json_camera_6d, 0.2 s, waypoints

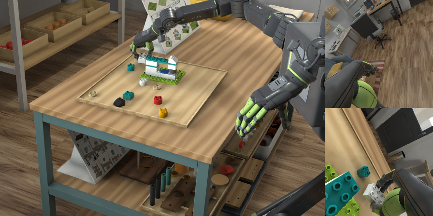R -84 -220 2162, -2 70 71, -100 -8 5, 26, tips 15 26 124, 23 67 125, 5 67 125, -10 40 60, -21 39 54. L 241 44 1216, -4 87 49, 98 -6 19, 96, tips 15 12 123, 21 -106 124, 4 -106 125, -13 -107 122, -28 -104 102. Base. Camera 912, 4 -87 -49
{"right": {"position": [-0.084, -0.220, 2.162], "rotation": [-0.091, 0.708, -0.701, -0.996, -0.078, 0.051], "gripper": 0.026, "thumb": [0.015, 0.026, 0.124], "index": [0.023, 0.067, 0.125], "middle": [0.005, 0.067, 0.125], "ring": [-0.010, 0.040, 0.060], "little": [-0.021, 0.039, 0.054]}, "left": {"position": [0.241, 0.044, 1.216], "rotation": [-0.191, -0.486, 0.853, 0.981, -0.055, 0.188], "gripper": 0.096, "thumb": [0.015, 0.012, 0.123], "index": [0.021, -0.106, 0.124], "middle": [0.004, -0.106, 0.125], "ring": [-0.013, -0.107, 0.122], "little": [-0.028, -0.104, 0.102]}, "base": [0.000, 0.000, 0.000]}

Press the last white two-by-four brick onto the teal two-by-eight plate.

{"right": {"position": [-0.081, -0.235, 2.149], "rotation": [-0.215, 0.693, -0.688, -0.976, -0.140, 0.164], "gripper": 0.011, "thumb": [0.018, 0.056, 0.113], "index": [0.022, 0.051, 0.120], "middle": [0.005, 0.051, 0.118], "ring": [-0.010, 0.041, 0.058], "little": [-0.021, 0.040, 0.052]}, "left": {"position": [0.241, 0.044, 1.215], "rotation": [-0.191, -0.487, 0.852, 0.981, -0.055, 0.188], "gripper": 0.096, "thumb": [0.015, 0.012, 0.123], "index": [0.021, -0.106, 0.124], "middle": [0.004, -0.106, 0.125], "ring": [-0.013, -0.107, 0.122], "little": [-0.028, -0.104, 0.102]}, "base": [0.000, 0.000, 0.000]}
